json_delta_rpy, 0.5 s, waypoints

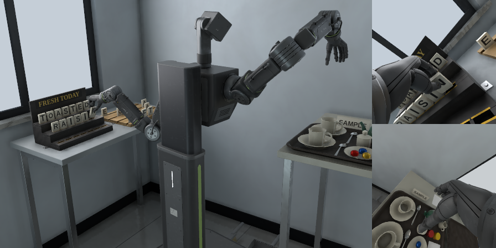R 360 -439 420, 0 0 -100, 100 0 0, 81, tips 13 -10 103, 18 89 104, 3 90 105, -11 90 102, -24 88 86. L -114 685 109, -19 45 -87, 11 -88 -47, 6, tips 13 -29 104, 20 -48 105, 5 -47 105, -9 -36 47, -18 -35 43. Base. Camera -1222 -1163 713, 67 67 -32, 70 -71 -3

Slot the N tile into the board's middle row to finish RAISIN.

{"right": {"position": {"x": -0.2, "y": -0.1, "z": 0.0}}, "left": {"position": {"x": -1.7, "y": 8.8, "z": -3.7}, "rotation": {"roll": -0.4, "pitch": -1.0, "yaw": -2.0}, "grip": 0.00, "thumb": {"thumb_x": 0.6, "thumb_y": -15.0, "thumb_z": -5.6}, "index": {"index_x": -1.5, "index_y": 5.8, "index_z": -2.1}, "middle": {"middle_x": -0.1, "middle_y": 6.6, "middle_z": -2.9}, "ring": {"ring_x": 0.3, "ring_y": 0.3, "ring_z": 0.2}, "little": {"little_x": 0.4, "little_y": 0.0, "little_z": -0.1}}, "base": {"forward": 0.1, "left": -0.1, "turn_left": 0.0}}
